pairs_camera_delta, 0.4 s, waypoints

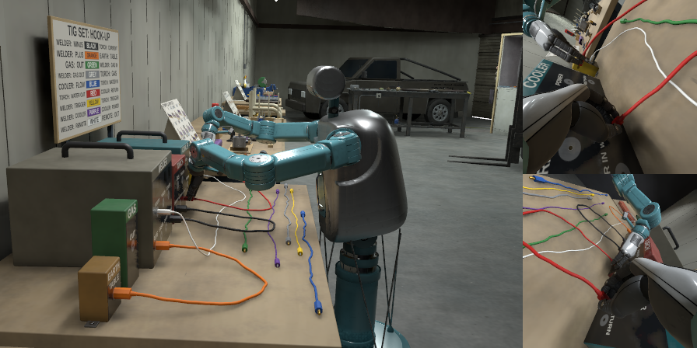R -225 -29 2031, -19 96 21, -6 20 -98, 11, tips 15 32 124, 23 58 125, 7 58 125. L -258 80 1842, -35 92 18, 7 21 -97, 9, tips 16 -35 124, 25 -59 125, 7 -59 125. Base. Camera 1324, 3 -98 -21

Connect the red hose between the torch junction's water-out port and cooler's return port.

R: position x=-1 y=+0 z=+0 rotation rx=+0.0 ry=+0.0 rz=-0.1 grip=-11 thumb thumb_x=+2 thumb_y=+19 thumb_z=-7 index index_x=-1 index_y=-8 index_z=-3 middle middle_x=-1 middle_y=-10 middle_z=-5 | L: position x=-4 y=+0 z=-1 rotation rx=-0.1 ry=-0.5 rz=-0.2 grip=-9 thumb thumb_x=-1 thumb_y=-24 thumb_z=-10 index index_x=-4 index_y=+15 index_z=-6 middle middle_x=-1 middle_y=+11 middle_z=-5 | base forward=+0 left=+0 turn_left=+0.0
